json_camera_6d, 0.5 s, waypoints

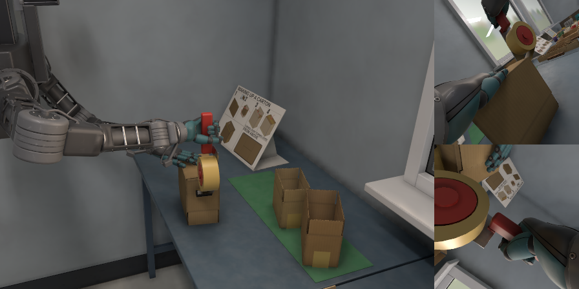R 27 -27 1250, 99 10 -4, 8 -35 93, 0, tips 33 66 103, 18 37 74, 5 35 69, -9 31 68. L -131 115 1506, 43 87 23, -84 30 45, 29, tips 55 -104 75, 27 -143 97, 4 -153 102, -18 -144 98. Base. Camera 1652, 1 -91 -41
{"right": {"position": [0.027, -0.027, 1.250], "rotation": [-0.083, 0.931, 0.357, 0.076, -0.351, 0.933], "gripper": 0.000, "thumb": [0.033, 0.066, 0.103], "index": [0.018, 0.037, 0.074], "middle": [0.005, 0.035, 0.069], "ring": [-0.009, 0.031, 0.068]}, "left": {"position": [-0.131, 0.115, 1.506], "rotation": [-0.321, 0.385, -0.866, -0.844, 0.300, 0.446], "gripper": 0.029, "thumb": [0.055, -0.104, 0.075], "index": [0.027, -0.143, 0.097], "middle": [0.004, -0.153, 0.102], "ring": [-0.018, -0.144, 0.098]}, "base": [0.000, 0.000, 0.000]}

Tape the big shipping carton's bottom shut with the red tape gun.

{"right": {"position": [0.024, -0.064, 1.242], "rotation": [-0.102, 0.922, 0.374, 0.074, -0.368, 0.927], "gripper": 0.000, "thumb": [0.028, 0.073, 0.099], "index": [0.017, 0.037, 0.067], "middle": [0.005, 0.036, 0.067], "ring": [-0.008, 0.030, 0.064]}, "left": {"position": [-0.135, 0.125, 1.514], "rotation": [-0.316, 0.386, -0.867, -0.865, 0.259, 0.430], "gripper": 0.014, "thumb": [0.058, -0.103, 0.075], "index": [0.029, -0.138, 0.102], "middle": [0.001, -0.147, 0.108], "ring": [-0.019, -0.142, 0.102]}, "base": [0.000, 0.000, 0.000]}
